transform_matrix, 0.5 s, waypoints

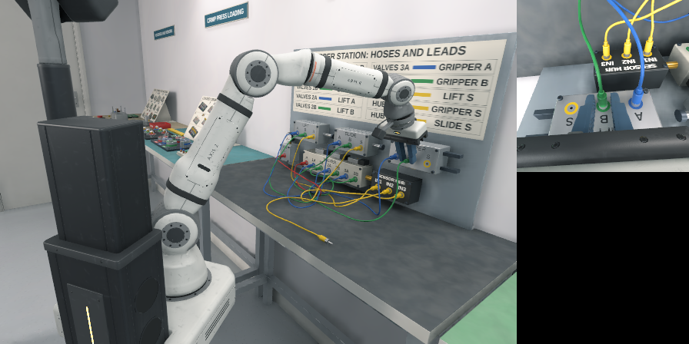R 457 -531 184, 40 -28 -87, 58 81 0, 21. Base. Camera -528 -422 408, 90 32 -30, 34 -94 2
matrix: -0.707 0.580 0.405 0.457 0.506 0.815 -0.284 -0.531 -0.494 0.004 -0.869 0.184; gripper: 0.021
base: 0.000 0.000 0.000

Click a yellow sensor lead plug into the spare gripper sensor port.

matrix: -0.594 0.728 0.342 0.395 0.632 0.685 -0.362 -0.487 -0.498 0.001 -0.867 0.205
